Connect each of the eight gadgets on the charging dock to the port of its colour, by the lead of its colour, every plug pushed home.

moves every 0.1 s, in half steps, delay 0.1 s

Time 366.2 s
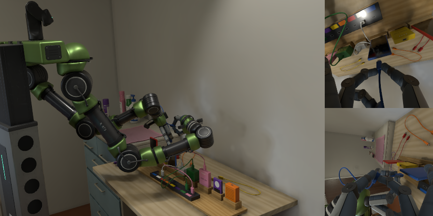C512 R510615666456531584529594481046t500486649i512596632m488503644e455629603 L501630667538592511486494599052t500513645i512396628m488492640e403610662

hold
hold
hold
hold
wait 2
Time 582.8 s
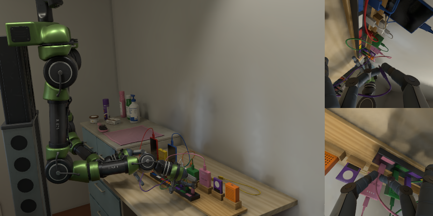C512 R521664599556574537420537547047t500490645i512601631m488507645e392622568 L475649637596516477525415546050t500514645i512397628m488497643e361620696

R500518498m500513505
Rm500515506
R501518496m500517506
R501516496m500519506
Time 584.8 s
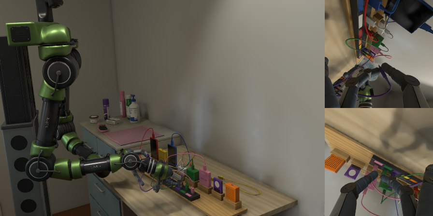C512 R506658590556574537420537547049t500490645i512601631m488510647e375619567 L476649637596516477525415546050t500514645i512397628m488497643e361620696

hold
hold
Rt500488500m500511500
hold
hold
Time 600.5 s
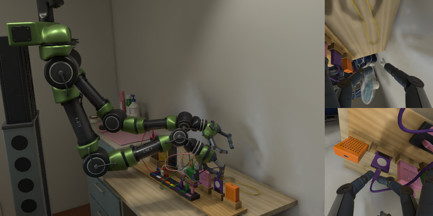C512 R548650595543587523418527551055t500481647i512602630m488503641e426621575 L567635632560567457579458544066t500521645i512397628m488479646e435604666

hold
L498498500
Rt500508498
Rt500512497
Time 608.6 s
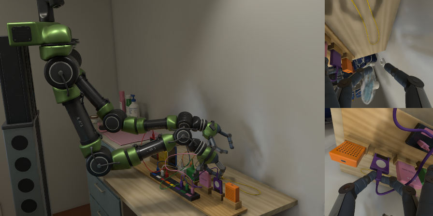C512 R548651594536590526417518553050t500488645i512602630m488508641e429620575 L567635632560568457579458544066t500521645i512397628m488479646e435604666

hold
R496496501
R498500500500498500500
R500506500500496500500
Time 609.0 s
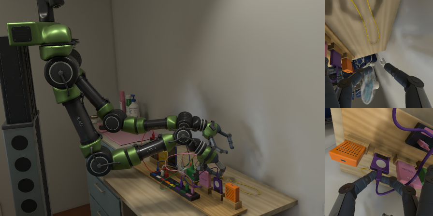C512 R548651594536590526417518553050t500488645i512602630m488508641e429620575 L567635632560568457579458544066t500521645i512397628m488479646e435604666

R500512500
R498510500500504500500
R496512501500508500500
R498512500498502500500
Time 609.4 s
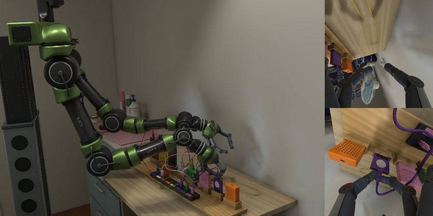C512 R548652595536589526417518553050t500488645i512602630m488509641e429620575 L567635632560567457579458544066t500521645i512397628m488479646e435604666

R498514498498496500500
R498514498498496502500
R496514499500500502500
hold
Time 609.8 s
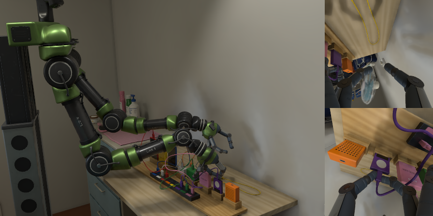C512 R549652595537589526417519553050t500488644i512602630m488509641e429620575 L567635632560567457579458544066t500521645i512397628m488479646e435604666

R496508499
R496500501
R496494501
R496492501
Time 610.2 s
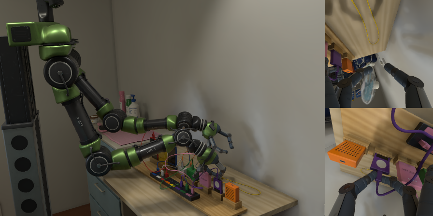C512 R548652594537589526417518553050t500489644i512602630m488509642e429620575 L567635632560568457579458544066t500521645i512397628m488479646e435604666

hold
hold
hold
hold
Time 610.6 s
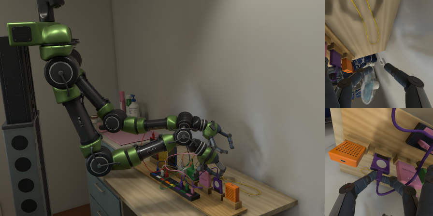C512 R548651594536590526417518553050t500489644i512602630m488509642e429620575 L567635632560568457579458544066t500521645i512397628m488479646e435604666

hold
R500504500500496500500
R502508502
R500510502500502500500
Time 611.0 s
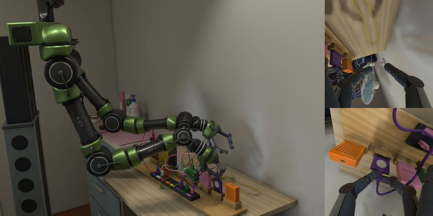C512 R548652594536589527416518552050t500489644i512602630m488509642e429620575 L567635632560568457579458544066t500521645i512397628m488479646e435604666

R496510503498508500500
R496512501498504500500
R498514500498498500500
R498514498500496502500
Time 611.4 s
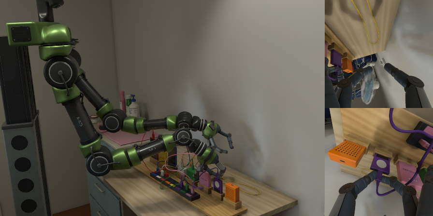C512 R549652595537589526418519553050t500489644i512602630m488509642e429620575 L567635632560567457579458544066t500521645i512397628m488479646e435604666

R496514499500500502500t500498503
Rt500496504
R496512501t500496504
R498504498t500502501
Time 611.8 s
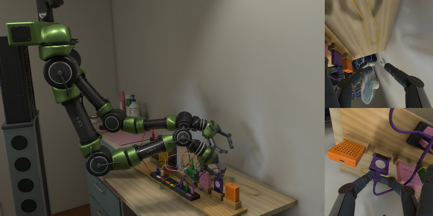C512 R548652595537589526418519553054t500481648i512602630m488503640e429620575 L567635632560567457579458544066t500521645i512397628m488479646e435604666

R498494498t500510497
R499494496t500517493
Rt500522489
Rt500524488
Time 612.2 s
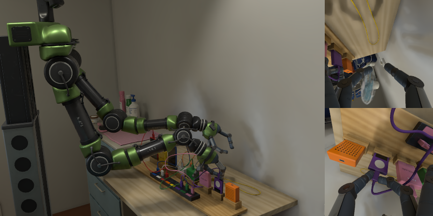C512 R548651595536590526417518553054t500482648i512602630m488503641e429620575 L567635632560568457579458544066t500521645i512397628m488479646e435604666

R498494498t500525487
Rt500526485
Rt500528484
Rt500528484
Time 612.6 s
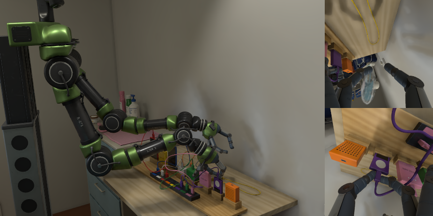C512 R548651594536590526417518553051t500487645i512602630m488508642e430620575 L567635631560568457579458544066t500521645i512397628m488479646e435604666

hold
Rt500490500m500503500
Rt500483500m500511499
Rt500482499m500510498
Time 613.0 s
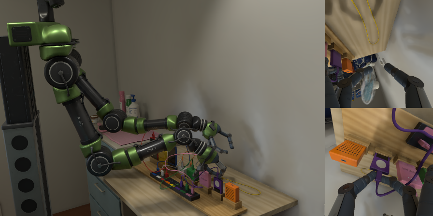C512 R548651594536590526417518553054t500484644i512602630m488509642e430620575 L567635632560568457579458544066t500521645i512397628m488479646e435604666

Rm500510497
Rt500502500m500511501
Rt500508501m500506504
Rm500500504
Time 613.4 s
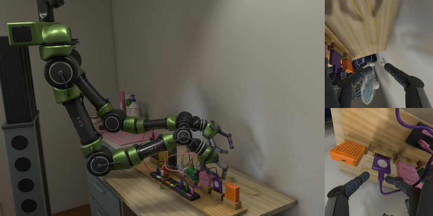C512 R548651594536590526417518553071t500474644i512602630m488523641e430620575 L567635632560568457579458544066t500521645i512397628m488479646e435604666

Rt500505501m500498504
Rm500498504
hold
hold
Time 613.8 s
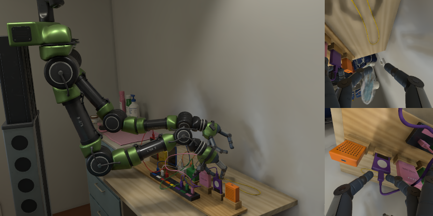C512 R548651594536590526417518553065t500479645i512602630m488522646e430620575 L567635632560568457579458544066t500521645i512397628m488479646e435604666

hold
R495496505495502497500
R493494507491504495500
R491494510491504493500
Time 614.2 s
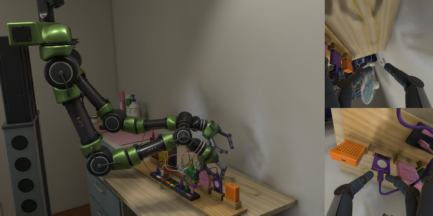C512 R548651595537590524418520554065t500479645i512602630m488521647e429620576 L567635632560568457579458544066t500521645i512397628m488479646e435604666

R493494505
hold
hold
hold
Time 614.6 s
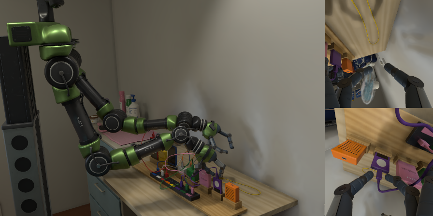C512 R548650595539589521419523554065t500479645i512602630m488520647e428620576 L567635632560568457579458544066t500521645i512397628m488479646e435604666

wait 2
Rt500508500m500481495
Rm500477490
Rm500478490
Rt500505500m500480488
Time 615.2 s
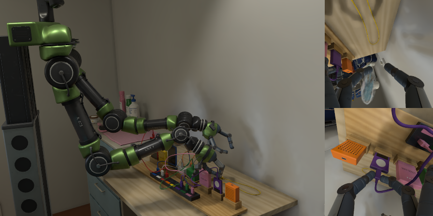C512 R547650595539589521419523554054t500483646i512602630m488506642e428620576 L567635632560568457579458544066t500521645i512397628m488479646e435604666

Rt500509498m500480487
Rt500514497m500480487
Rt500519495m500480487
Rt500522492
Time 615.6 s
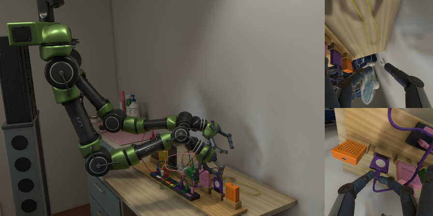C512 R548650595539589521419523554053t500483647i512602630m488504642e428620576 L567635632560568457579458544066t500521645i512397628m488479646e435604666

Rt500525489
hold
hold
hold
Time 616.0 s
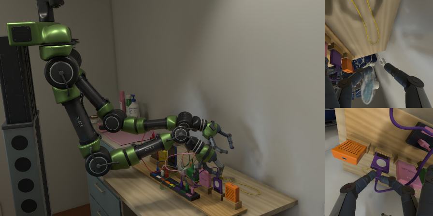C512 R548650595540589521419523554051t500487647i512602630m488507643e428620576 L567635632560568457579458544066t500521645i512397628m488479646e435604666

R498504500494498501500
R496508499490498502500
R498512498490494502500
R498516498494494501500
R496516501498500502500
